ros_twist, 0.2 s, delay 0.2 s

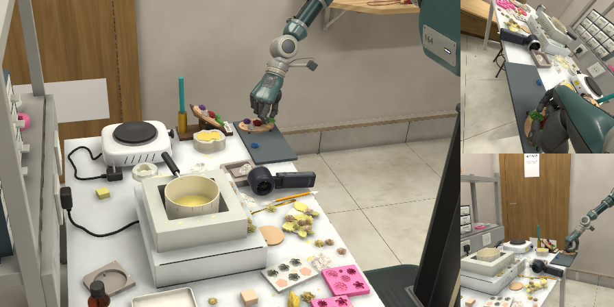R 381 -325 33, 0 1 -100, 71 70 1, 6, tips 18 31 106, 18 61 108, 6 44 66, -10 41 60, -21 40 54. Base. Camera 896 1092 831, -23 -82 -52, -97 26 2

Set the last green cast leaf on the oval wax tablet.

twist: {linear: {x: 0.000, y: 0.000, z: 0.000}, angular: {x: 0.00, y: 0.00, z: 0.00}}
gripper: {position: 0.000}
thumb: {thumb_x: 0.000, thumb_y: 0.000, thumb_z: 0.000}
index: {index_x: 0.000, index_y: 0.000, index_z: 0.000}
middle: {middle_x: 0.000, middle_y: 0.000, middle_z: 0.000}
ring: {ring_x: 0.000, ring_y: 0.000, ring_z: 0.000}
little: {little_x: 0.000, little_y: 0.000, little_z: 0.000}
cmd_vel: {linear: {x: 0.000, y: 0.000}, angular: {z: 0.00}}
